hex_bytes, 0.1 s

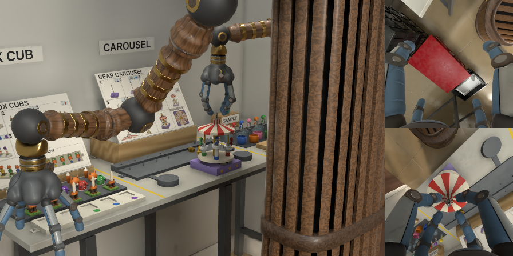R 95 449 1994, -1 100 1, -75 -2 66, 51, tips 0 -36 179, 35 0 179, 0 35 179, -35 0 179. L -372 587 1178, 0 100 0, 76 0 65, 195, tips 0 110 179, 110 0 179, 0 -110 179, -110 0 179. Base. Camera 1487, 0 25 97, 100 0 0

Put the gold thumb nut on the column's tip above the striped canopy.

82585E7BE7E6813848B45800800800800800800800800800800800800800800800800800800000800800800800800800800800800800800800800800800
